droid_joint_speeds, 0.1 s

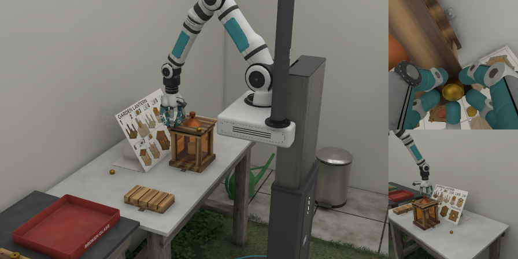R joints 8 31 119 1 30 -16, 507 -59 222, 0 1 -100, 99 13 0, 30, tips 0 -23 147, 23 -7 147, 14 19 147, -14 19 147, -23 -7 147. Torso joints 839. Base. Camera -486 1676 1073, 41 -81 -41, -89 -45 -1

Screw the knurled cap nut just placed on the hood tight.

[0.00, 0.00, 0.00, 0.00, 0.00, 0.11, 0.85, 0.000, 0.030, 0.000, -0.030, 0.010, 0.000, -0.020, -0.030, 0.000, 0.020, -0.030, 0.000, 0.040, 0.010, 0.000, 0.000, 0.000, 0.000, 0.00]
